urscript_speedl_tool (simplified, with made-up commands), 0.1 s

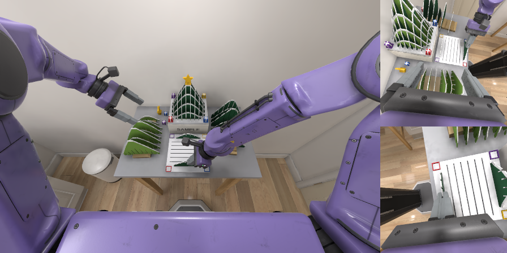R 3 546 198, -45 89 0, 1 0 100, 2. L -210 370 340, 65 76 -1, -1 0 -100, 94. Base. Head 0 54. Camera 1502, 0 81 58, 100 0 0

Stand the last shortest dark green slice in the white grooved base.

right: speedl(in_tool([0.000, 0.001, 0.003, 0.00, 0.00, 0.00]), a=5)
right: rq_move(255)
left: speedl(in_tool([0.000, 0.000, 0.000, 0.00, 0.00, 0.00]), a=5)
left: rq_move(0)
set_base([0.000, 0.000, 0.00])
set_head([0.00, 0.00])
